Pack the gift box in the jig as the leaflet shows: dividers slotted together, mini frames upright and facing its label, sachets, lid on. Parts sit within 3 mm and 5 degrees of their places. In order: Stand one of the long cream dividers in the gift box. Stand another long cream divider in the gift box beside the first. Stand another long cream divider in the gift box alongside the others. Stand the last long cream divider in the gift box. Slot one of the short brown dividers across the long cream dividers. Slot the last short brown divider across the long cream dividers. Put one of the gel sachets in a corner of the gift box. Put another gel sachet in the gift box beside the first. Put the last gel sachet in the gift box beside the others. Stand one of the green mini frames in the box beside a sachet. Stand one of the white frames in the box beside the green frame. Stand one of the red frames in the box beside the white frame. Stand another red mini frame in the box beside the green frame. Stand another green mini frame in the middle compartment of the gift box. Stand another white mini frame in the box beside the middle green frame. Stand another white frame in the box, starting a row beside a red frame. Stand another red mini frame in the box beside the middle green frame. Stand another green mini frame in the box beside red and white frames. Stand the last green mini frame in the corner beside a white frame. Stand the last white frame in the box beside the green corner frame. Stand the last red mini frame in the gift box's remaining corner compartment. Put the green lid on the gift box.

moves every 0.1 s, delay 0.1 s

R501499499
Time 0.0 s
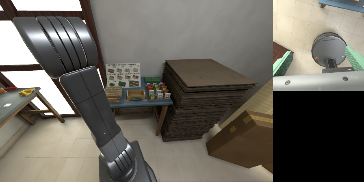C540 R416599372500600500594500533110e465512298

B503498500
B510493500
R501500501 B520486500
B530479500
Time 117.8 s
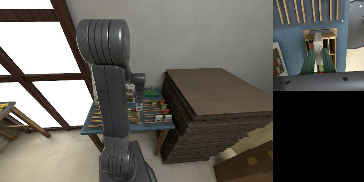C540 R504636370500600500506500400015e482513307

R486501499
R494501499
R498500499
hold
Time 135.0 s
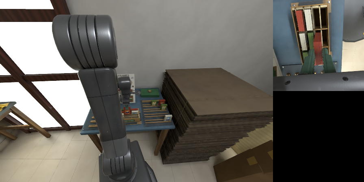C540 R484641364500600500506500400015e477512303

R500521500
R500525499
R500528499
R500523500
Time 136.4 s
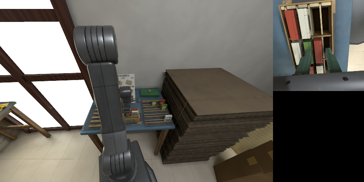C540 R484656364500600501506501400029e475517318

R506488504
R516485510
R530488518
R539493525
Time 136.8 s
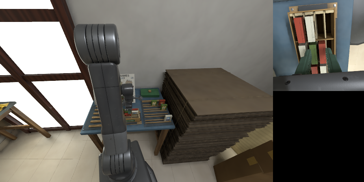C540 R491650369499600501506501400029e479516317

R542497528
R543498528
R544499528
R543499527
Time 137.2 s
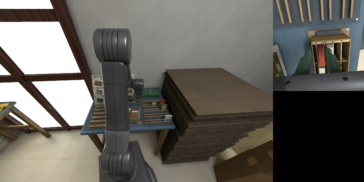C540 R510650380499600501506501400029e487520325

R543499527
R543499527500500499500
R543499528
R542501527
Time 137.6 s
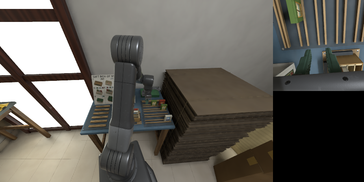C540 R529649392499600500506500400029e496526335

R541504526
R534509522
R524516515
R513519508
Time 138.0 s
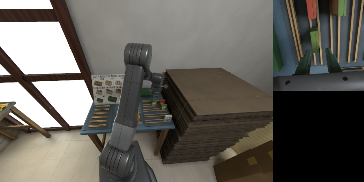C540 R544654402499600500506500400029e505534344

R505515503
R500508499
R499503498
hold
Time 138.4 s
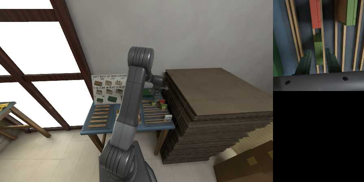C540 R546659403500600500506500400029e507537347

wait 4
R499498499
hold
hold
R499499498
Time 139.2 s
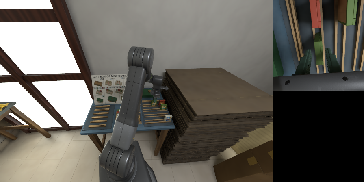C540 R545658403500600500506500400029e506537347

hold
R499499499500500500481
hold
hold
hold
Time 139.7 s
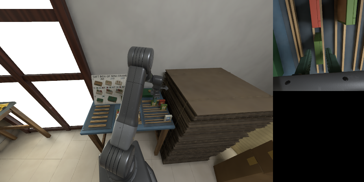C540 R545658403500600500506500400026e506537347

hold
hold
R500498499500500500493
R500490499
R500478498
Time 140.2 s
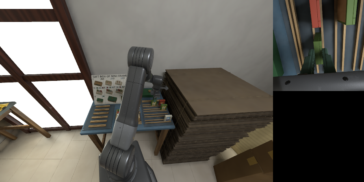C540 R545657402500600500506500400015e506536346

R499464498
R497455497
R489455490
R480461482
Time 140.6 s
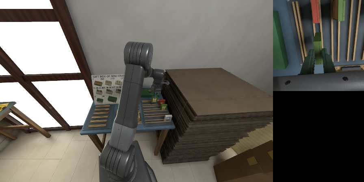C540 R543640401500600500506500400015e502528337

R470476475
R463490469
R460499466
R461501466
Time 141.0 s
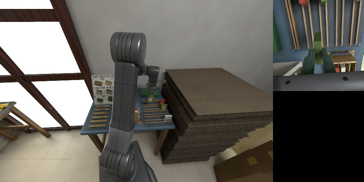C540 R529634389500600500506500400015e493520323

R461502466
R460502466
R461502467
R463502468
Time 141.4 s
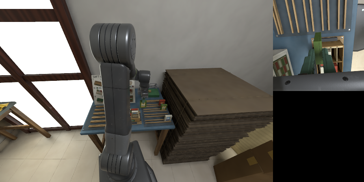C540 R512635375500600500506500400015e486514311

R468502472
R474502478
R482501485
R489500490
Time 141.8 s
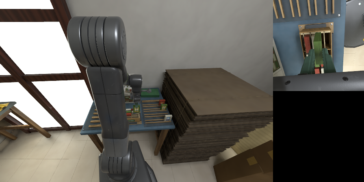C540 R500636366500600500506500400015e482512302

R495500495
hold
hold
hold
hold
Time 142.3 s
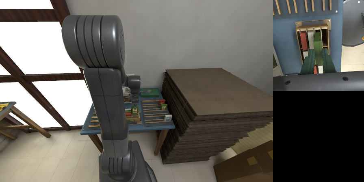C540 R499636365500600500506500400015e481512301

hold
hold
R499500500
hold
R500500500
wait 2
R499509499
R499519499
R499523500
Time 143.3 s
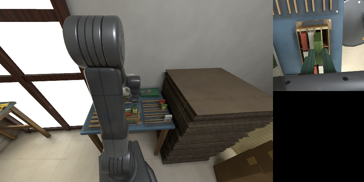C540 R499639365500600500506500400015e481513306

R499522501
R500525500
R500528499
R500523499
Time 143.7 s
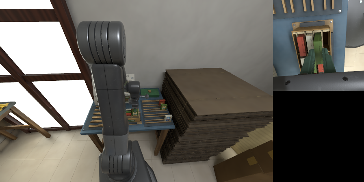C540 R499650365500600500506500400015e482516316

R500515499
R500506499
hold
hold
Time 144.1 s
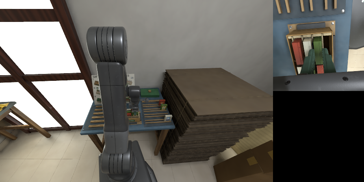C540 R499656364500600500506500400015e482517320

R499500500500500500514
hold
hold
R500499499
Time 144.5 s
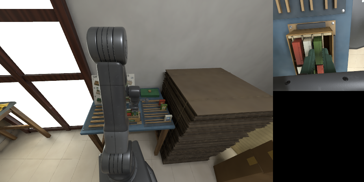C540 R499656365500600500506500400015e482518321

hold
hold
R501498500
R504492501
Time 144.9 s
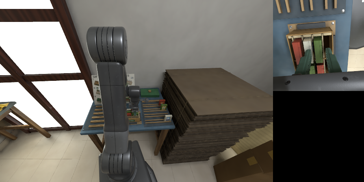C540 R499656365500600500506500400029e482517320

R511486503
R525486508
R538490514
R546495517
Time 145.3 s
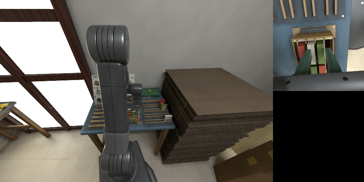C540 R507651368500600500506500400029e486517319

R548498517
R547499517
R547499517
R547499517
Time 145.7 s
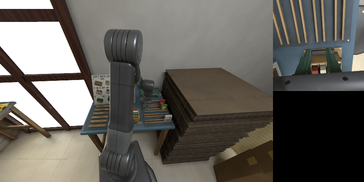C540 R527650375499600500506500400029e496521326

R548499517
R547499517
R547499517
R546502517
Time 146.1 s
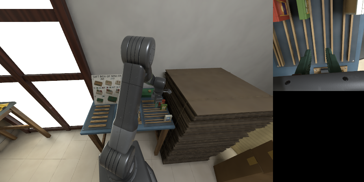C540 R548650382499600500506500400029e507527332

R542506515
R532514511
R520519507
R509517503
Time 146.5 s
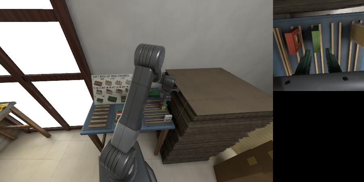C540 R565654388499600500506500400029e517535339

R502511501
R499505499
hold
R499500499
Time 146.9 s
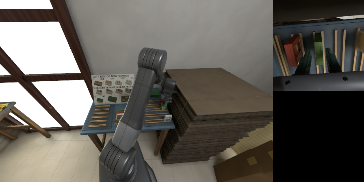C540 R566659389500600500506500400029e518537341

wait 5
R499498499
hold
hold
hold
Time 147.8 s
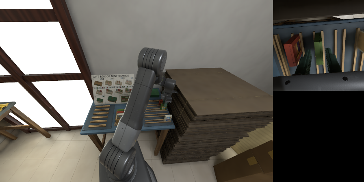C540 R566658389500600500506500400029e518537341

R499500499500501500481
hold
hold
hold
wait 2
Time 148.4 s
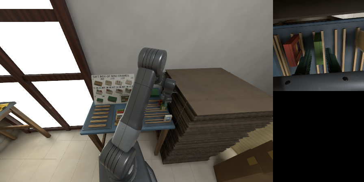C540 R566659389500600500505500400029e518537341

hold
hold
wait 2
R500493499500500500493
R500482499
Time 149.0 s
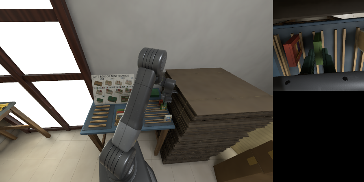C540 R566658389500600500505500400015e518536341

R499468499
R497456498
R489452495
R476457491
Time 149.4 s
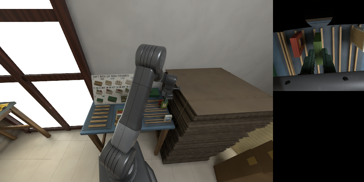C540 R565643388500600500505500400015e512529333

R463470487
R453486483
R449497482500499500500
R448501482
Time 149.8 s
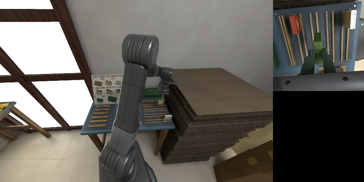C540 R548633383500600500505500400015e500520322

R448501482
R448501481
R448501481
R448501482
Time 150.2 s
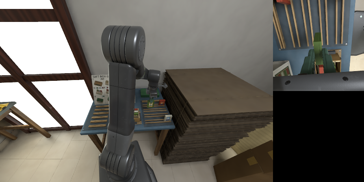C540 R526634376500600500506500400015e489515313

R448501482
R447502482
R447502482
R448501482
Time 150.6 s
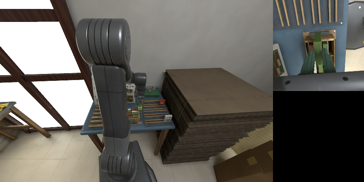C540 R503635368501600500506500400015e482512303

R449501482
R449501482
R452501484
R459501487
